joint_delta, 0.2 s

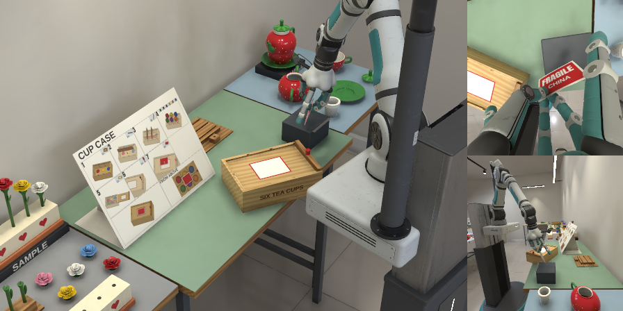R joints 32 33 106 15 38 99, 534 -254 167, 14 10 -99, -79 -59 -17, 0, tips 0 -5 145, 100 -33 140, 5 6 147, -6 6 147, -100 -32 140. Torso joints 753. Base. Camera -714 1315 1435, 58 -57 -59, -70 -71 -1

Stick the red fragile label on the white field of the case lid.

R488505488498541311506t500516489i500500500m489486488r513485487l499500500 B500500500
